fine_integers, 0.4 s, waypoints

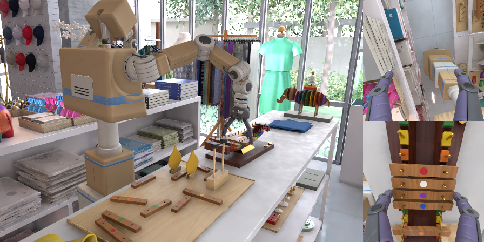R 351 -514 85, -9 0 -100, 5 -100 0, 126, tips 0 -73 146, 0 71 147. L 332 240 255, 0 0 -100, 0 -100 0, 126, tips 0 75 146, 0 -74 147. Base. Camera -756 -1220 498, 70 67 -25, 69 -72 1
35077,-51430,8531,31363,830,-1415,12610,0,-7260,14614,0,7071,14676,33185,24026,25518,31412,20,-21,12610,0,7456,14602,0,-7401,14657,0,0,0

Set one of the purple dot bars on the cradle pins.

34555,-51962,12115,31377,411,-1286,12610,0,-9185,13500,0,9025,13545,33198,23994,25521,31414,20,-10,12610,0,7456,14602,0,-7401,14657,-2,0,1
